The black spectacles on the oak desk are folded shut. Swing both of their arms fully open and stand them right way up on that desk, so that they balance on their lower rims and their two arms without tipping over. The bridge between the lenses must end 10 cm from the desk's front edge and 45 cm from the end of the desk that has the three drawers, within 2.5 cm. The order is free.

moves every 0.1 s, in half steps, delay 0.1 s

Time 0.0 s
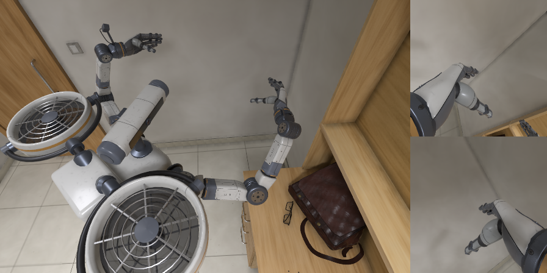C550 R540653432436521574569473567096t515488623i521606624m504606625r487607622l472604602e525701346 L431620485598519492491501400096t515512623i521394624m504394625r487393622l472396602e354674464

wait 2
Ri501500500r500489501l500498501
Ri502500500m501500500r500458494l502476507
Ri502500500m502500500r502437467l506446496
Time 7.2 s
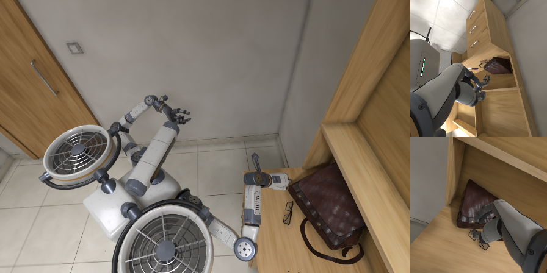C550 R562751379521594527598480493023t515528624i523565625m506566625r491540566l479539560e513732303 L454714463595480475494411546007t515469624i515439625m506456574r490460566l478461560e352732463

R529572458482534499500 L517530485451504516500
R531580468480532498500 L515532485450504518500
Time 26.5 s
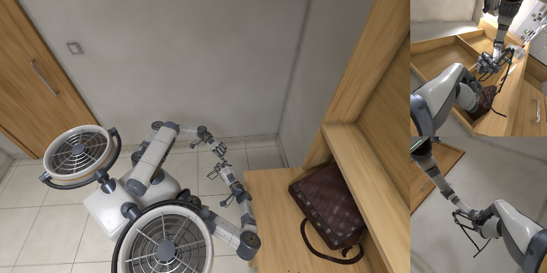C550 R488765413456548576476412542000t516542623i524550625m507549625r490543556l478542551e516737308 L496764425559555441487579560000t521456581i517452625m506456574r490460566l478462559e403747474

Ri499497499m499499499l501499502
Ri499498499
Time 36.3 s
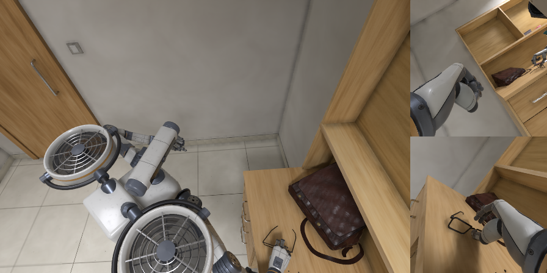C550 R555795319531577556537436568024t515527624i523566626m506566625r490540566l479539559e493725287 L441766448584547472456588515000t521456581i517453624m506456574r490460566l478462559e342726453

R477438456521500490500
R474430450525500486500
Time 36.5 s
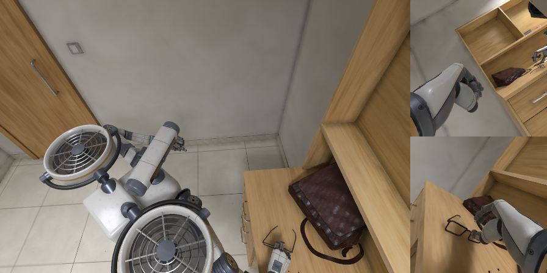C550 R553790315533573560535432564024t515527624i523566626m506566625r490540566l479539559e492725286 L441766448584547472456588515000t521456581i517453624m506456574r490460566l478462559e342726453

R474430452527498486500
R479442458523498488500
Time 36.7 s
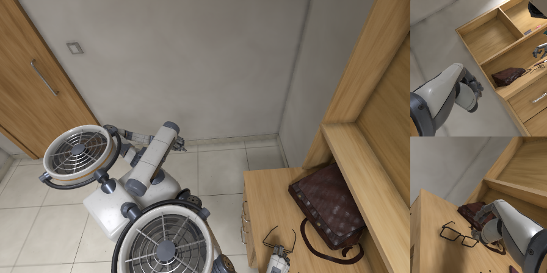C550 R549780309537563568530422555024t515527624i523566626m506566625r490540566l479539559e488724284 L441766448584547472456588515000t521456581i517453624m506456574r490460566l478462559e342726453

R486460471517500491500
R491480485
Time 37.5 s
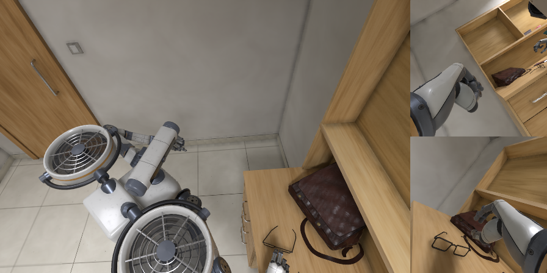C550 R548774306540556573527417549024t515527624i523566626m506566625r490540566l479539559e486725283 L441766448584547472456588515000t521456581i517453624m506456574r490460566l478462559e342726453

hold
hold
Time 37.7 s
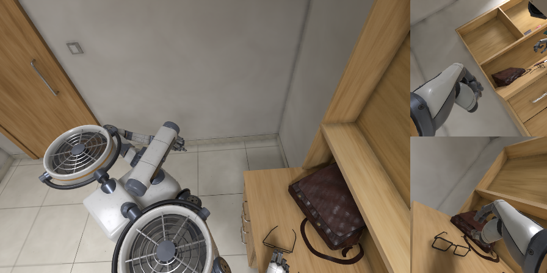C550 R547774305540556573527417549024t515527624i523566626m506566625r490540566l479539559e486725283 L441766448584547472456588515000t521456581i517453624m506456574r490460566l478462559e342726453

hold
hold
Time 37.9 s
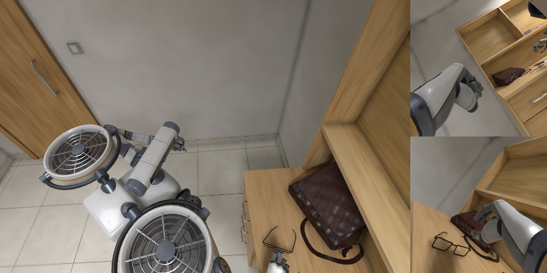C550 R547774305540556573527417549024t515527624i523566626m506566625r490540566l479539559e486725283 L441766448584547472456588515000t521456581i517453624m506456574r490460566l478462559e342726453

hold
hold
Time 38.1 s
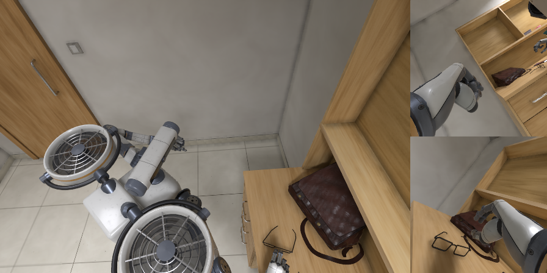C550 R547774305540556573527417549024t515527624i523566626m506566625r490540566l479539559e486725283 L441766448584547472456588515000t521456581i517453624m506456574r490460566l478462559e342726453

done
